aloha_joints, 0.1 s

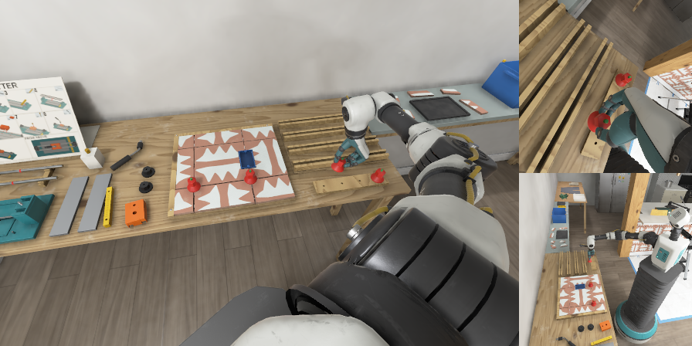R joints 2 69 54 -122 82 -84, 304 -651 81, 23 33 -91, -57 -72 -40, 25, tips 15 27 124, 25 66 126, 7 67 125, -10 43 56, -22 42 51. Torso joints 441. Base. Head -40 50. Camera 50 -57 707, 49 -41 -77, -64 -77 0
[0.038, 1.203, 0.947, -2.129, 1.434, -1.468, 0.26, 0.015, 0.027, 0.124, 0.025, 0.066, 0.126, 0.007, 0.067, 0.125, -0.010, 0.043, 0.056, -0.022, 0.042, 0.051, 0.441, 0.000, 0.000, 0.000, -0.698, 0.871]

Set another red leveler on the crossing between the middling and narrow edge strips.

[0.024, 1.196, 1.045, -2.129, 1.332, -1.826, 0.10, 0.017, 0.041, 0.121, 0.023, 0.057, 0.124, 0.006, 0.061, 0.123, -0.010, 0.044, 0.055, -0.021, 0.042, 0.051, 0.441, 0.000, 0.000, 0.000, -0.698, 0.871]
